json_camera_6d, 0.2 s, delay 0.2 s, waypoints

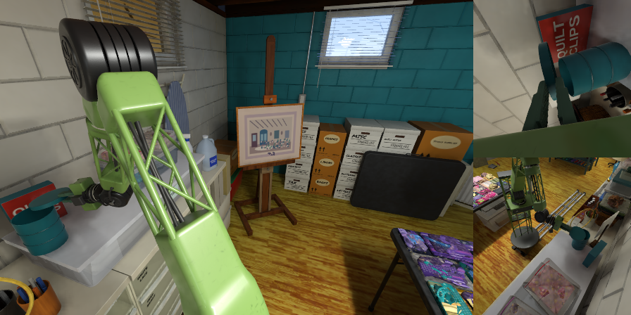R -637 145 723, -97 14 18, 20 89 40, 14. Camera 1698, 0 -90 -43
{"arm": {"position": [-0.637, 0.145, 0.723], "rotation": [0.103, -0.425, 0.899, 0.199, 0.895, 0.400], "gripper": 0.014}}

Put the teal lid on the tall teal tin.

{"arm": {"position": [-0.683, 0.162, 0.688], "rotation": [0.042, -0.429, 0.902, 0.203, 0.888, 0.412], "gripper": 0.000}}
